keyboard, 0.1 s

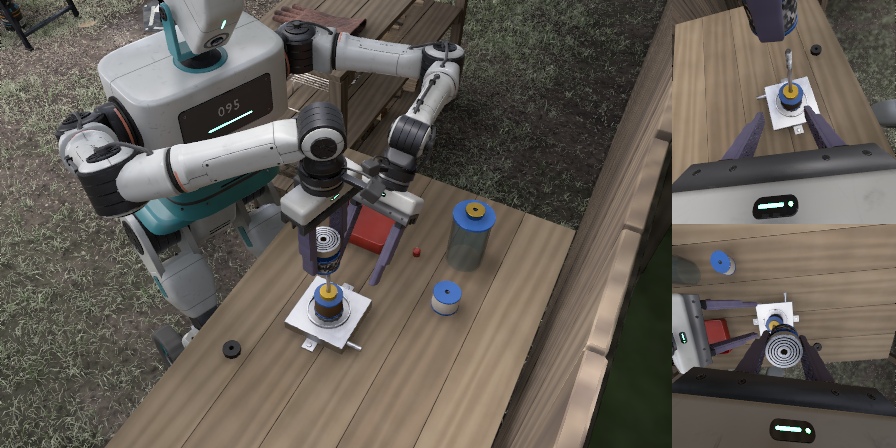R -19 795 645, 0 100 0, -67 0 -74, 53. L 37 913 712, -35 81 -48, -81 0 58, 74. Base. Camera 1819, 0 74 67, 100 0 0

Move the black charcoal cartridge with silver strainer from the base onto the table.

R> a4 f12 s18 x3 L> a14 f11 s9
